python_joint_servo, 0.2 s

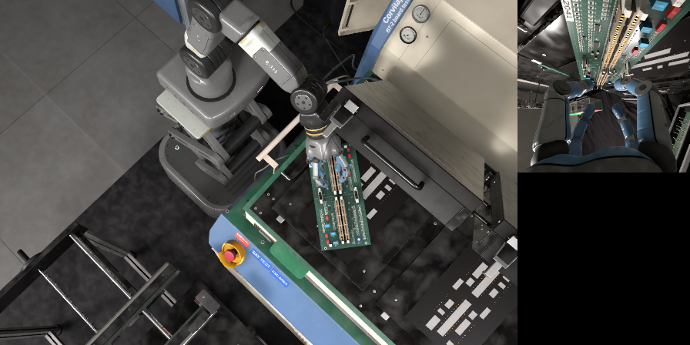R joints -3 6 107 -28 32 12, 485 -33 500, 61 -22 -76, 79 26 56, 43, tips 0 -28 123, 29 0 123, 0 28 123, -28 0 123. Torso joints 209. Camera 583 -391 1658, -19 20 -96, 73 69 0
arm.servo_j([-0.052, 0.111, 1.860, -0.496, 0.562, 0.201])
arm.gripper.move(0.043)
arm.move_thumb(0.000, -0.028, 0.123)
arm.move_index(0.029, 0.000, 0.123)
arm.move_middle(0.000, 0.028, 0.123)
arm.move_ring(-0.028, 0.000, 0.123)
torso.move(0.209)

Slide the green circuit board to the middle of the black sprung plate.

arm.servo_j([-0.051, 0.109, 1.858, -0.493, 0.567, 0.197])
arm.gripper.move(0.042)
arm.move_thumb(0.000, -0.029, 0.123)
